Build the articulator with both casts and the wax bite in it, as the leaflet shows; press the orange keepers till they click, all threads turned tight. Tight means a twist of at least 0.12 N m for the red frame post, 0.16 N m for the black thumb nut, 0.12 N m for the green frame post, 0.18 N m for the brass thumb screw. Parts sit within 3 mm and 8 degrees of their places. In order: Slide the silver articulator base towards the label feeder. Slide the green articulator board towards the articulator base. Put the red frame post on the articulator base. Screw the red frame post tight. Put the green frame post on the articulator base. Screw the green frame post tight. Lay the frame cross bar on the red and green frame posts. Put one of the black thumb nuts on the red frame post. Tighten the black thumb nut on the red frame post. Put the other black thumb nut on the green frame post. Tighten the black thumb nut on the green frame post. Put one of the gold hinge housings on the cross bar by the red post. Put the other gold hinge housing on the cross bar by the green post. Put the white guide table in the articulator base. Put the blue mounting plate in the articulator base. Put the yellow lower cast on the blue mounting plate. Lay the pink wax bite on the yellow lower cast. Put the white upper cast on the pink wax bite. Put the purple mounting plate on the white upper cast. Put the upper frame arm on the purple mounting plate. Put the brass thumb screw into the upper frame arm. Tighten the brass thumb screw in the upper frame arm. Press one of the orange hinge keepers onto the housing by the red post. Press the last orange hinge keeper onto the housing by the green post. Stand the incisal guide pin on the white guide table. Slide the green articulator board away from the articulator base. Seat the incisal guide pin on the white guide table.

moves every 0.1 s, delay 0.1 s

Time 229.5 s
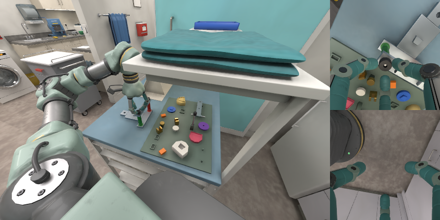C540 R622607211500600500581500441070t500457647i538522647m463521647e617554141 L469589356500600500421500561026t500521646i518489647m482490646e406556338 E534540

L499498500500432500500e501497499
L499499499500432500500
L500499499500433500500
L500499499500433500500
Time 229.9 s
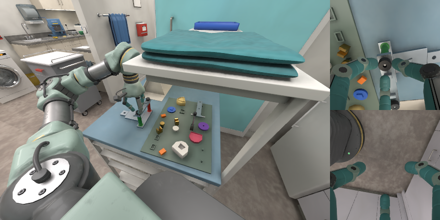C540 R622608211500600500581500441070t500457647i538522647m463521647e617555141 L469590356500600500401500487026t500521646i518489647m482490646e406556338 E534540

L500500499500435500500
L499505499500448500500
L499510499500465500500
L499510499501482500500
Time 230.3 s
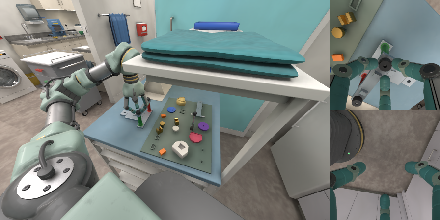C540 R622608211500600500581500441070t500457647i538522647m463521647e617555141 L469590356500600499436499423026t500521646i518489647m482490646e407559338 E534540

hold
hold
Lt500497500i497502500m502501500
Lt500496500i496503500m503502500
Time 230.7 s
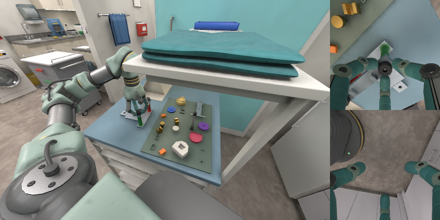C540 R622608211500600500581500441070t500457647i538522647m463521647e617555141 L469593356500600500449500414026t500521646i518489647m482490646e406561338 E534540

Lm503502501
Lt500501500i499500499m501501500
Lt500497498i495503497m504502497
Lt500492497i490506495m509505495
Lt500489496i486508493m512507494
Lt500491496m512507494
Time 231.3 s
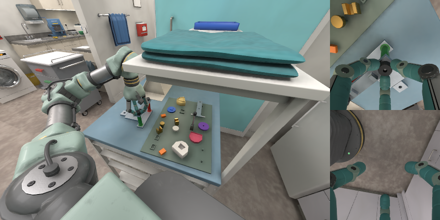C540 R622608211500600500581500441070t500457647i538522647m463521647e617555141 L469593356500600500449500414020t500518646i515491646m484491646e406561338 E534540

Lt500491496
hold
hold
L499498499500522500500
L499498499500545500500
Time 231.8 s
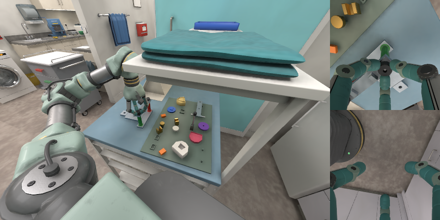C540 R622608211500600500581500441070t500457647i538522647m463521647e617555141 L469593356500600500448500414019t500517646i515492646m485491646e406561338 E534540

L499498499500563500500
L499499499500569500500
L499499500500570500500
L499499500500570500500
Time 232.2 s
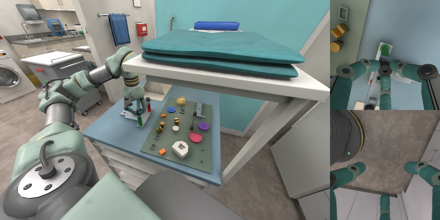C540 R622608211500600500581500441070t500457647i538522647m463521647e617555141 L469593356500600500409500458018t500517646i514491646m484492646e405559337 E534540

L499498500500570500500
L499499500500571500500i489508493m512505494
L500499499500571500500
L500499499500571500500
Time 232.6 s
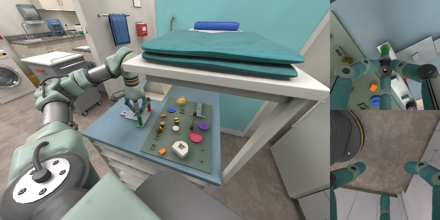C540 R622608211500600500581500441070t500457647i538522647m463521647e617555141 L469593356500600500407500537018t500517646i514491646m484492646e405556337 E534540

L500499499500571500500
L500499499500571500500
L500499499500571500500
L500499499500570500500i489508494m512504495
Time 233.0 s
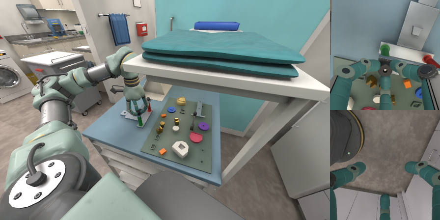C540 R623607211500600500581500441070t500457647i538522647m463521647e617555141 L469593356500600500463500593018t500517646i514491646m484492645e404555336 E534540

L500499499500570500500
L500499499500570500500
L500499499500571500500
L499499499500571500500
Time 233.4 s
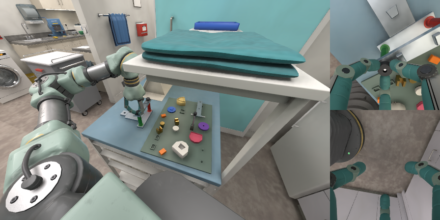C540 R623607211500600500581500441070t500457647i538522647m463521647e617555141 L469593356500600500542500591018t500517646i515491646m485491646e404553336 E534540

L499499499500571500500
L499499499500571500500
L500499499500571500500
L499499499500571500500
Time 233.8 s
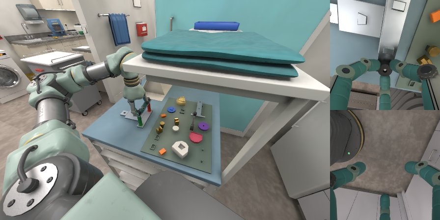C540 R622608211500600500581500441070t500457647i538522647m463521647e617555141 L469593356500600500595500531018t500517646i515491646m485491646e404552336 E534540

L499499499500570500500
L499499499500570500500
L500499499500570500500e500493499
L499499499500571500500
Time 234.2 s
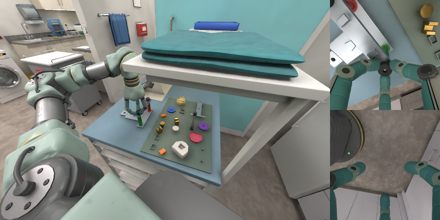C540 R622608211500600500581500441070t500457647i538522647m463521647e617555141 L469593356500600500588500452018t500517646i515491646m485491646e403551335 E534540

L499499499500571500500
L499499499500571500500t500493497i491507495m509503496
L499499499500571500500t500498499i497502499m503501499
L499499499500567500500t500501500i501500500m499500500
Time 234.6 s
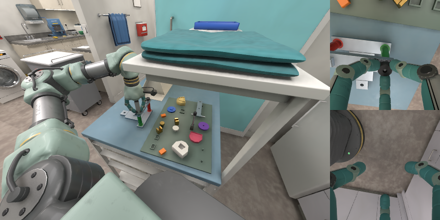C540 R622607211500600500581500441070t500457647i538522647m463521647e617555141 L469593356500600500525500403019t500517646i515491646m485491646e403548335 E534540

L499499499500548500500t500502500i501499500m499499500
L500499499500526500500t500501500
hold
hold
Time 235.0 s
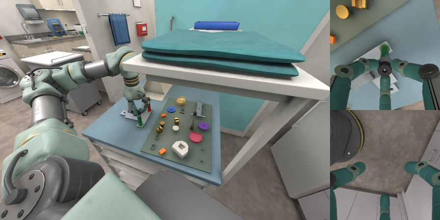C540 R622607211500600500581500441070t500457647i538522647m463521647e617555141 L469593356500600500465500406022t500519646i516489646m483491646e403548335 E534540

hold
L499493499500496500500
L499487500500490500500
L499487500500472500500
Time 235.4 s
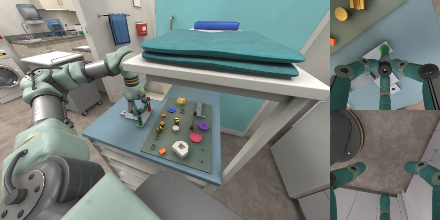C540 R622607211500600500581500441070t500457647i538522647m463521647e617555141 L469593356500600500464500407023t500519646i516490646m483490646e403547335 E534540

L499492499500453500500i501500500
L499497499500438500500t500501500
L499499499500432500500i502500500m499500500
L500499499500431499500
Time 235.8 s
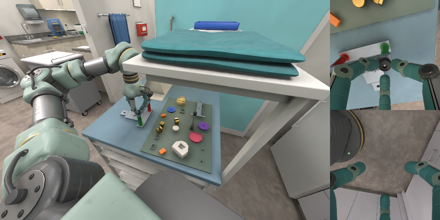C540 R622607211500600500581500441070t500457647i538522647m463521647e617555141 L469590356500600500507500400023t500519646i516490646m483490646e403547335 E534540

L500499499500430499500t500501501m499500501
L499499499500430500500
L499499499500430500500e501501501
L499499499500430500500
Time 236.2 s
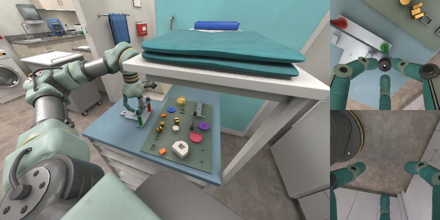C540 R622607211500600500581500441070t500457647i538522647m463521647e617555141 L469590356500600500577500436025t500521647i518490646m482490647e404549335 E534540

L500499499500431500500
L499499499500431500500
L499499499500431500500
L499499500500430500500
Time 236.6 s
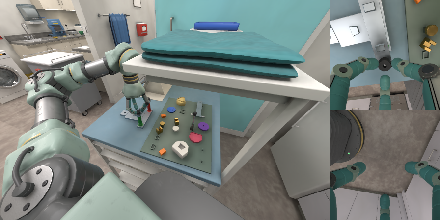C540 R622608211500600500581500441070t500457647i538522647m463521647e617555141 L469590356500600500599500511025t500521647i518490646m482490647e404550336 E534540

L499499500500430500500
L500499499500430500500
L500499499500430500500
L500499499500430500500
